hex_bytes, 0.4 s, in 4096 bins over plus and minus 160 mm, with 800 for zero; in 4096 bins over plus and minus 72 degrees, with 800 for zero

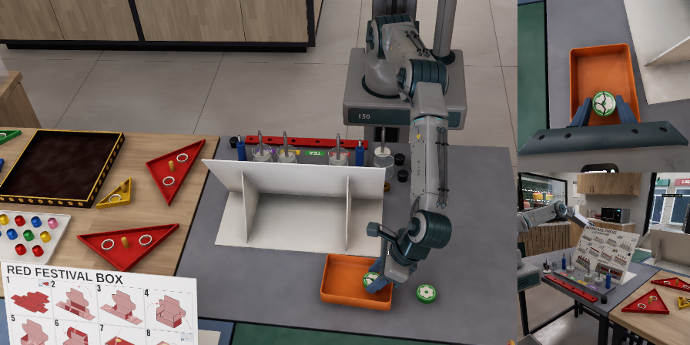R 146 1166 825, -47 88 12, 24 -1 97, 44. Base. Camera 1202, -7 69 72, 99 10 0

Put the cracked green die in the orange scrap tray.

79E8048B0800800800B12800800800
